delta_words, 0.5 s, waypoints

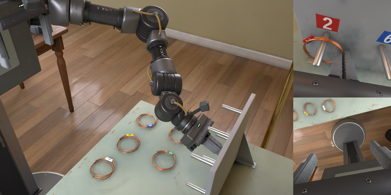R -265 310 557, 0 100 0, -53 0 -85, 110. L 224 646 542, 76 44 -47, -53 0 -85, 3. Base. Camera 720, 0 63 78, 100 0 0

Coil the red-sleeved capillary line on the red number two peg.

R right 0 L left 1 down 1 tipnear 1 open 20 B500500500
